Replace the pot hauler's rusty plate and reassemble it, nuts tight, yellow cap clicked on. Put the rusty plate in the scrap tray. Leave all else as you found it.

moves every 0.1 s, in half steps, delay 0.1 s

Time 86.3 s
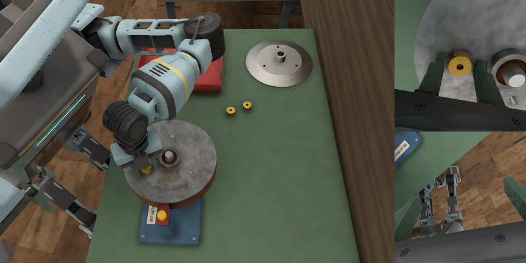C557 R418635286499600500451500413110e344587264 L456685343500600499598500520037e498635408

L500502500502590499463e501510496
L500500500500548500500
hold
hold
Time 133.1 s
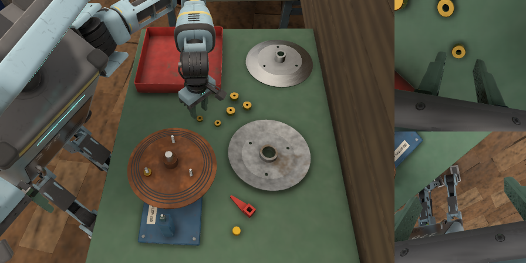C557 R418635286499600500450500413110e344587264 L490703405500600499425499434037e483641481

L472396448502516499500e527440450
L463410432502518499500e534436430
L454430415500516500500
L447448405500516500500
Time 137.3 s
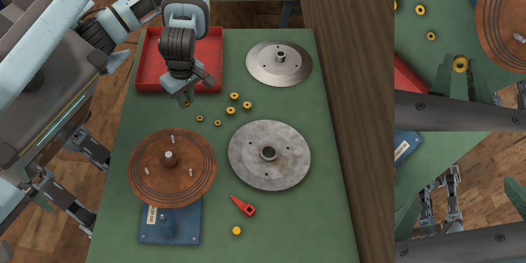C557 R417635286499600500451500413110e344587264 L486677395500600499429499430019e485630474

L554560591502470499500
L546576580502470499500
L537592564502470499500
L528606546499470498500
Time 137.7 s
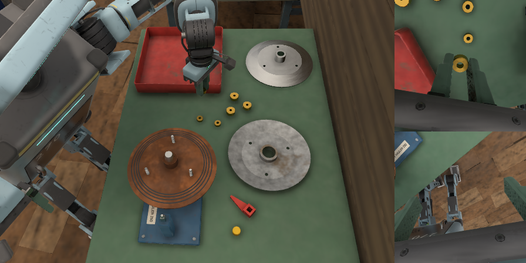C557 R417635286499600500451500413110e344587264 L497694415499600500449499414019e476642489

L517606530499474498500
L507592517500480500500
L502574506500488500500
L500560500
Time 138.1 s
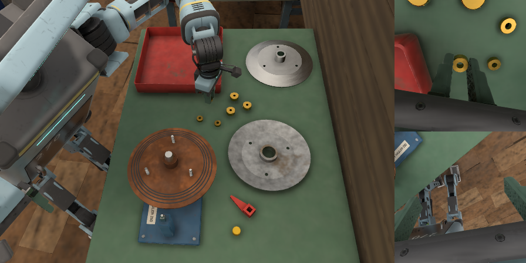C557 R418635286499600500450500413110e344587264 L499713419499600500462499407019e474648491

L499542498e509498495
hold
hold
hold
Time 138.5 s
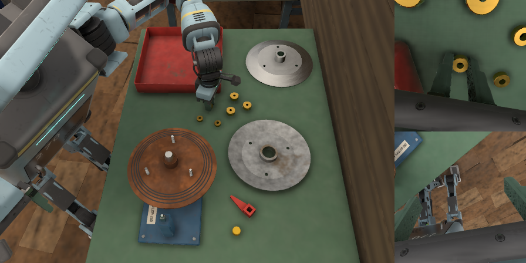C557 R417635286499600500451500413110e344587264 L499719419500600500463499407019e475647490

hold
L500508500500500500518
hold
hold
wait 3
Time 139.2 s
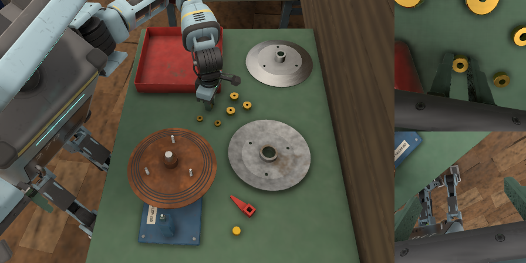C557 R417636286499600500450500413110e344587264 L499720419499600499463499407033e475647490

hold
hold
L502494501
L502478501
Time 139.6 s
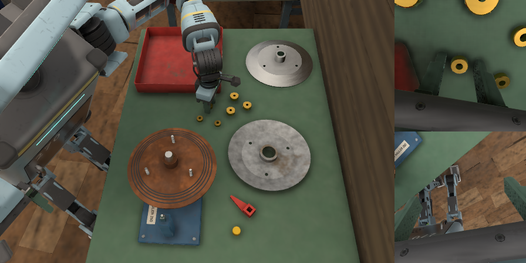C557 R417635286499600500450500413110e344587264 L500720419500600500463500407037e475647490

L499448498500504500500
L498416492500514500500
L495394483500524500500
L489384470500530500500
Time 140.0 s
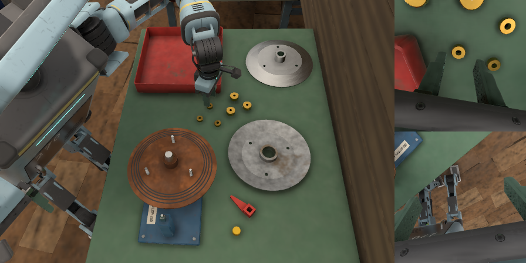C557 R417635286499600500450500413110e344587264 L499703418500600499454499411037e474645490

L482388451500532500521e529452464
L472400431500534500500
L465420414500534500500
L458440400501534502500
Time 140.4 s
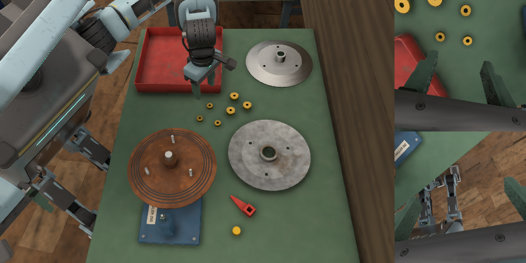C557 R417635286499600500450500413110e344587264 L493681404501600499433500425058e483634480

L455460390501532502500e549438398
L454476386500528500500e542442388
L452486385500526500500e536454381
L451494383498526501500e528464375
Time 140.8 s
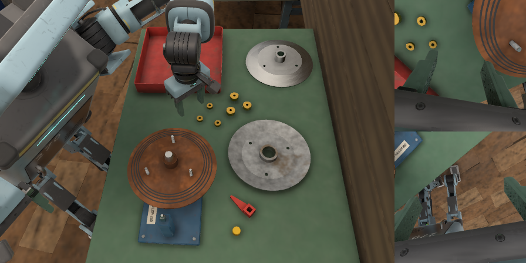C557 R417635286499600500451500413110e344587264 L483675379500600500418500442058e492621455

L451502381498526501500e519470374
L451506383498526501500
L459524402498524501500
L473552435498524501500
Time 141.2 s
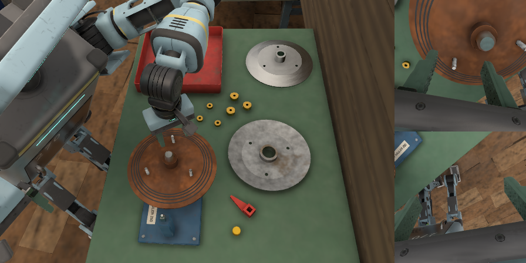C557 R417635286499600500450500413110e344587264 L473677355500600500409500459058e495617428

L489566468498518501500
L497564490
L500546500
hold
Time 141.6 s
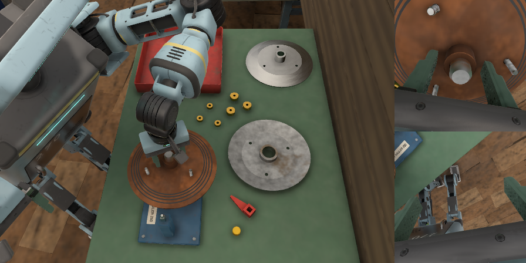C557 R418635286499600500451500413110e344587264 L472689351499600499406499466058e498624422

L500504500
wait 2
L502502499
L502502499499500498460
L500502500501500498460
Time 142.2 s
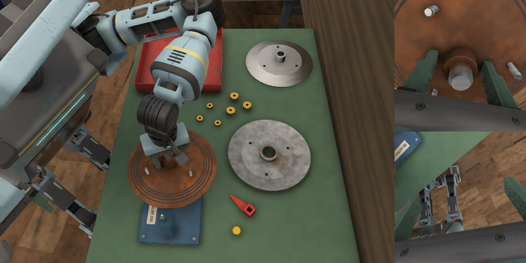C557 R418635286499600500450500413110e344587264 L472690350500600499406500466056e498624422

L500500500502500499460
L500500500500500500460
hold
hold
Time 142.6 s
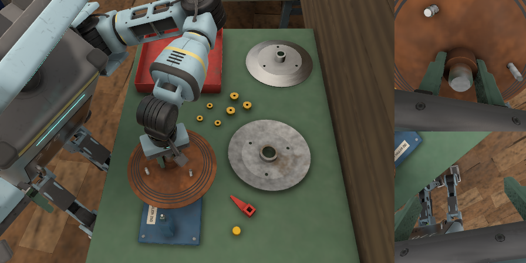C557 R418635286499600500450500413110e344587264 L472690350500600500406500466037e498624422

L502496499
L502474499e493478504
L502446499e490468507
L502422499e486460510
L504414505498498499500e486462517
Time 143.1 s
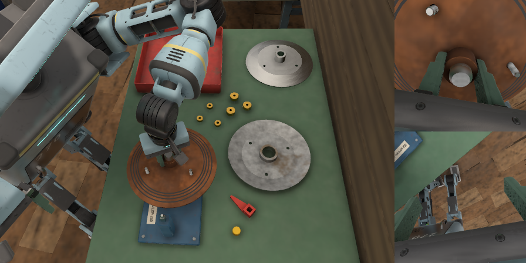C557 R418636286499600500450500413110e344587264 L471685350500600500406500466037e496620423

L511410532498484499500
L521420571499470498500
L526448605499464498500
L529476621500466500500e487512627
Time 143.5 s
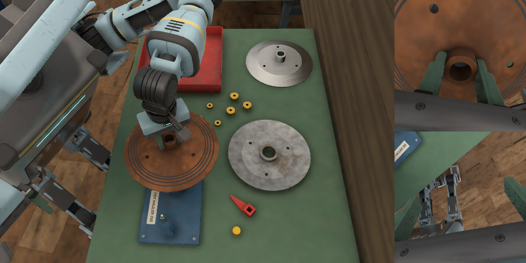C557 R418635286499600500451500413110e344587264 L474670361500600499412500453037e494615439

L531488626500468500500
L531488626500466500500e475550634
L531490626500466500500e463558632
L533490628500466500500e447554626
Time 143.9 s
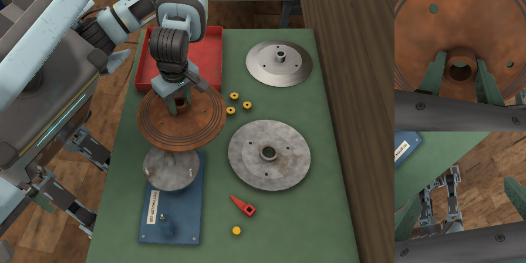C557 R418636286499600500450500413110e344587264 L481669388500600499427500432037e488625468

L527488628500466500500e435556621
L521488629500466500500e429564606
L513488630500466500500
L505490626500466500500
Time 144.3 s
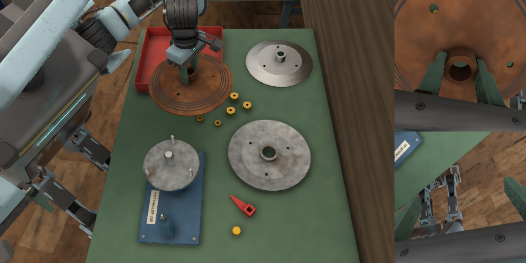C557 R418635286499600500451500413110e344587264 L486669416500600499446499416037e472639491

L496490607500470500500
L490488588500476500500
Re498500501 L489488576499478498500e433530540
Re498500501 L482490580499476498500e414514542
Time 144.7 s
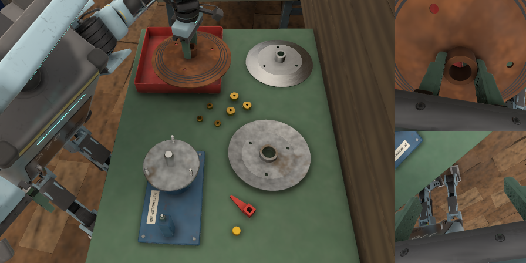C557 R418635286499600500450500413110e344587264 L485670438500600499465499406037e456650503

Re498500501 L471492594502474499500e390504545
L463498602502470499500e376496538
L460516605500464500500e349484532
L460542599500458500500e332462518
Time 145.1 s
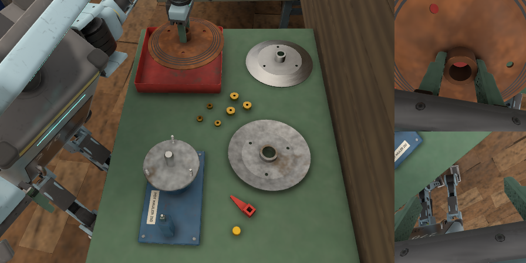C557 R418635286499600500450500413110e344587264 L478671459501600499486499401037e427649512

L467572580501456502500e354442499
L476588555501458502500
L487582527500468500500
L496560507500480500500
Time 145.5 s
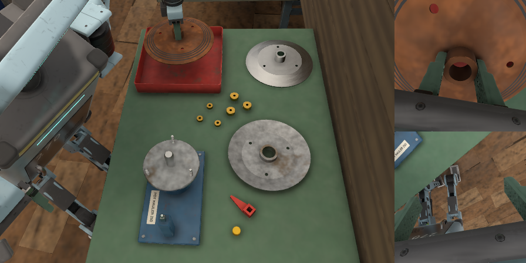C557 R418635286499600500450500413110e344587264 L472689475500600499518499402037e404642511

L498526499
L499500498500498500500
hold
hold
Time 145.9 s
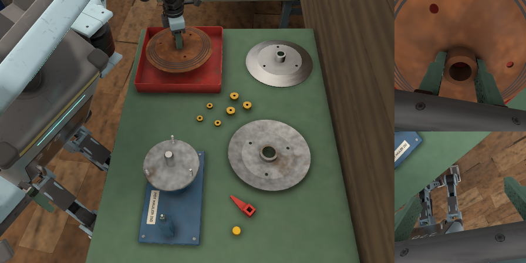C557 R418635286499600500450500413110e344587264 L472696475500600499524499403037e403642511

L499502498
L499518498
L498538499e501512502
L498552499
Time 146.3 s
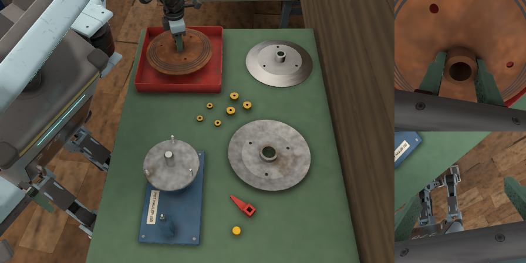C557 R418635286499600500451500413110e344587264 L472702475501600499524499403037e404643511

L499558496
L498550499
L498524499
L498500499
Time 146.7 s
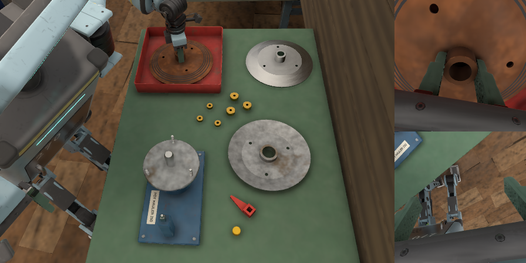C557 R418635286499600500450500413110e344587264 L472713475501600500524500403037e406643511

hold
hold
L499504498498500501521
hold
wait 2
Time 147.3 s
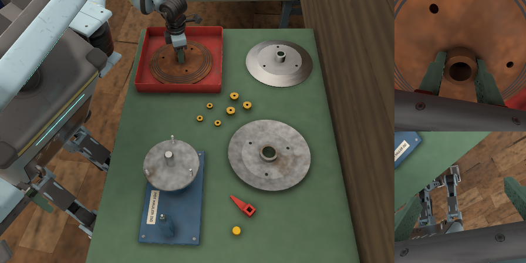C557 R417635286499600500451500413110e344587264 L472713475501600500524500403037e406643511

hold
L500500500500500500500
hold
hold
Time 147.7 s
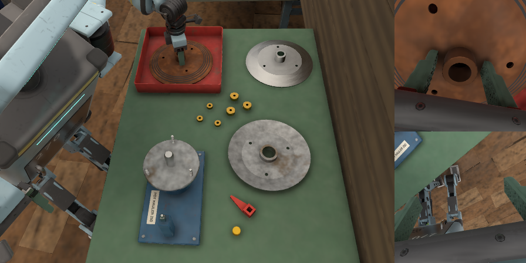C557 R417636286499600500450500413110e344587264 L472714475500600500524499403058e406643511

L500492500e496508499
L500474500
L498458501
L498452501
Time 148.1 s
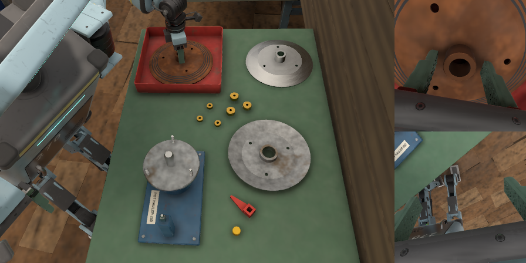C557 R417635286499600500451500413110e344587264 L472707475501600499524499403058e404643511

L527460498
L572472498500496500500e576508509
L609484495501494502500e613512509
L627494494e630508497
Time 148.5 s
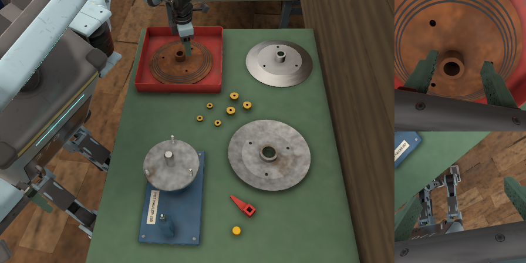C557 R417635286499600500451500413110e344587264 L485702475500600499526499404058e418644512

L633500492502496499500e631506485
L635502492501494498500e624512476
L634502494502494499500e620516467
L636504496502496499500
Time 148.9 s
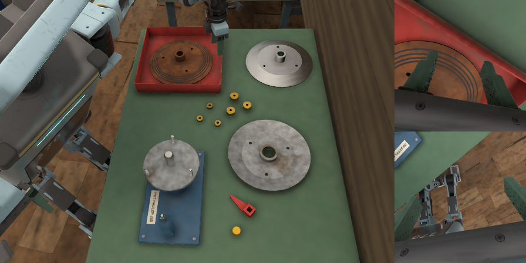C557 R417635286499600500451500413110e344587264 L518702473499600500530500405058e446646508

L636506494501496498500
L636506494501494498500
L626506497
L613508496502496499500
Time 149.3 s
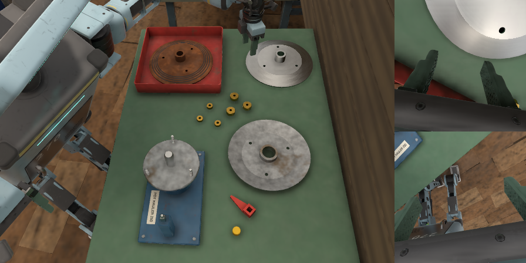C557 R418635286499600500450500413110e344587264 L543703472499600499533499406058e470650494

L605510496503496497500e585510421
L593514498503496497500e571502421
L575516501e559504424
L544512502501498498500
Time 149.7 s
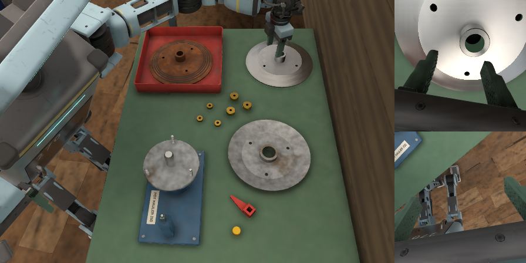C557 R418636286499600500450500413110e344587264 L562705471499600500536500407058e486652477

hold
L504502505
hold
hold
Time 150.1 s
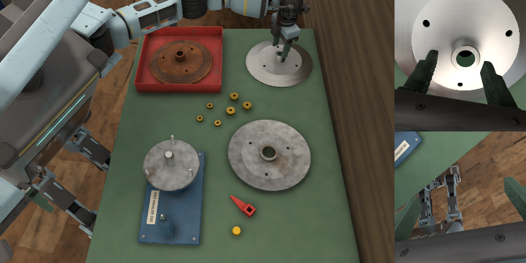C557 R417635286499600500451500413110e344587264 L565706471500600500536500407058e488652475

L503514495500502500500
L505530490498502501500
L506538492
L503536497
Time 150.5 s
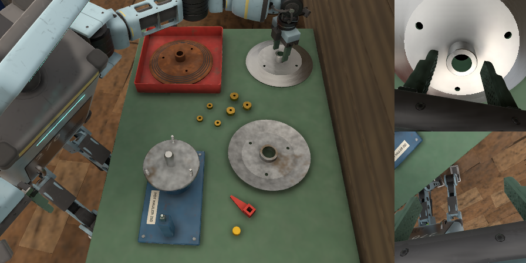C557 R418635286499600500450500413110e344587264 L566712470500600499535499406058e489654473

L500520500
L500506500499500498460
L500500500499500498460
L500500500500500500460
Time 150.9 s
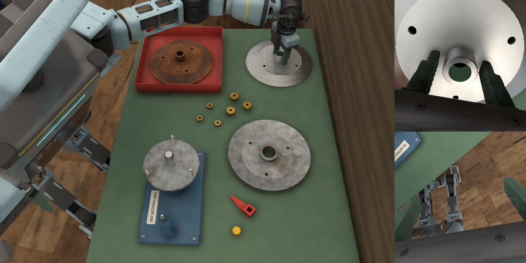C557 R417635286499600500450500413110e344587264 L566714470501600499535499406039e489655473

L500500500500500500461
L500498500
L500486500
L500468500
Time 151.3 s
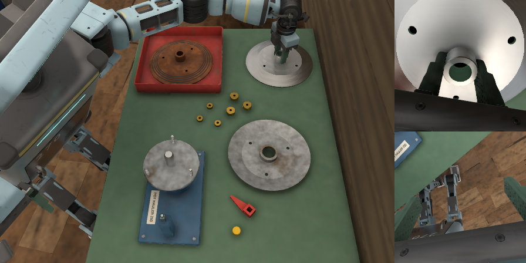C557 R418636286499600500450500413110e344587264 L566714470501600499535499406037e488655474

L496426495
L492388486
L476364469
L463370452
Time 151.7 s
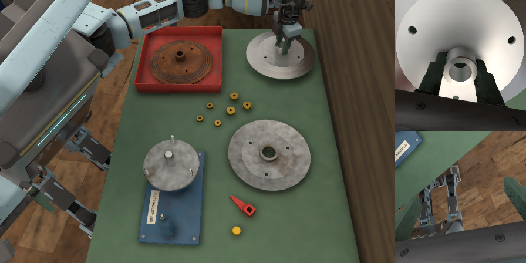C557 R418635286499600500450500413110e344587264 L562692466500600499535499406037e487649476

L450390435
L440410424
L431426412
L424438405
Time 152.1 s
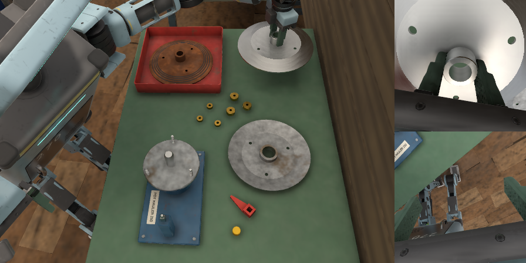C557 R418635286499600500450500413110e344587264 L551678452500600499536499407037e483645481

L421450402500504500500e495490506
L419460401e502490499
L418468397498502501500e506492492
L418474397e510494483
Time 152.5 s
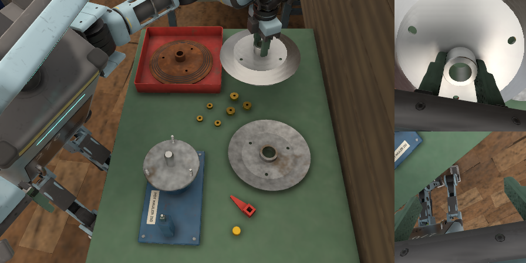C557 R418635286499600500450500413110e344587264 L535671431500600500535500406037e483644481

L418478397e516492475
L418482397e520490469
L416486397e526490461
L416488397e531488449
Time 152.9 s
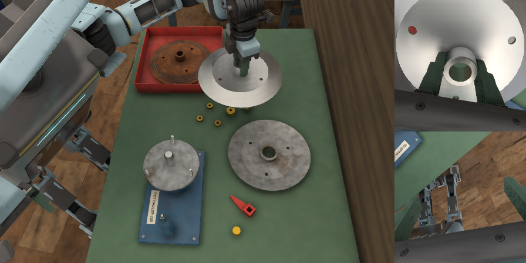C557 R418636286499600500450500413110e344587264 L518669409500600500535499406037e488642474

L416490397e534486438
L418490397498504501500e534486432
L418490397e532478424
L416490399e526462419
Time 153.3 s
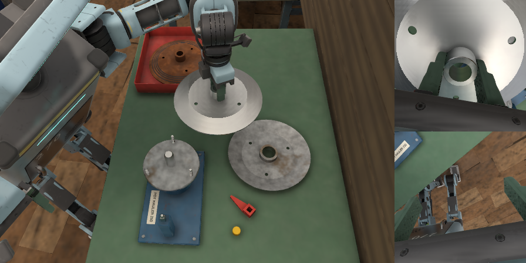C557 R418635286499600500450500413110e344587264 L501669387500600499534499406037e495639460

L416490397e524460410
L416492397500502500500e521470394
L416494397e515474387
L419496401e509482387
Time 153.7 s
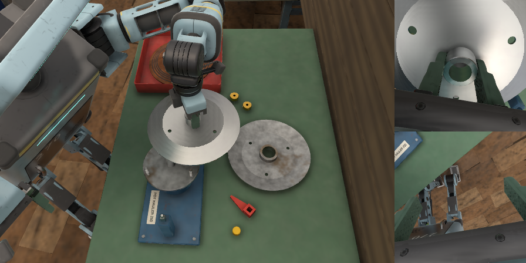C557 R418636286499600500450500413110e344587264 L483670366501600500534500406037e499633439

L429500413e500482400
L442506429e497492418
L465512458e498504451
L485512484e499502484
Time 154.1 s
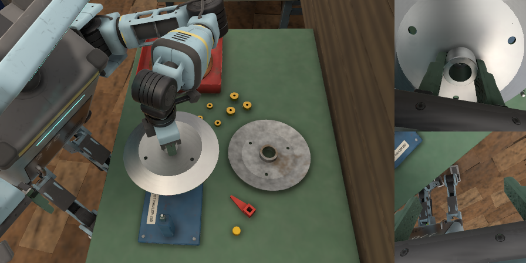C557 R418635286499600500450500413110e344587264 L472673351501600500533499406037e499632421

L498508501e500502500
Le501500504
hold
hold
